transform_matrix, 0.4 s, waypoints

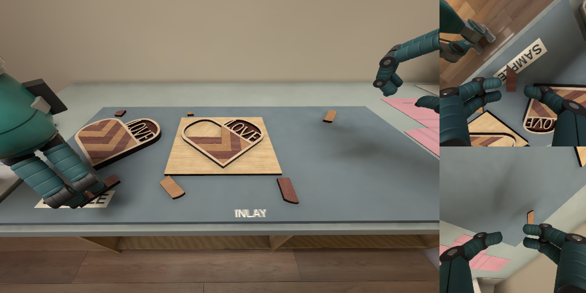R 425 -312 120, 33 -5 -94, 69 69 21, 30, tips 0 -24 130, 12 23 131, -12 23 131. L 310 201 50, 4 0 -100, 67 74 2, 33, tips 0 25 129, 12 -25 131, -12 -25 131. Base. Head 0 45. Camera 189 0 239, 71 0 -71, 0 -100 0
right matrix: -0.638 0.694 0.333 0.425 0.724 0.688 -0.047 -0.312 -0.262 0.211 -0.942 0.120; gripper: 0.030; thumb: 0.000 -0.024 0.130; index: 0.012 0.023 0.131; middle: -0.012 0.023 0.131
left matrix: -0.744 0.667 0.036 0.310 0.668 0.744 0.000 0.201 -0.026 0.024 -0.999 0.050; gripper: 0.033; thumb: 0.000 0.025 0.129; index: 0.012 -0.025 0.131; middle: -0.012 -0.025 0.131
base: 0.000 0.000 0.000
head: 0.000 0.787

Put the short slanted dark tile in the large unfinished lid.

right matrix: -0.638 0.694 0.333 0.424 0.724 0.688 -0.047 -0.312 -0.262 0.210 -0.942 0.120; thumb: 0.000 -0.025 0.129
left matrix: -0.752 0.659 0.013 0.307 0.659 0.752 0.006 0.201 -0.006 0.013 -1.000 0.025; index: 0.012 -0.024 0.131; middle: -0.012 -0.024 0.131
head: 0.001 0.785
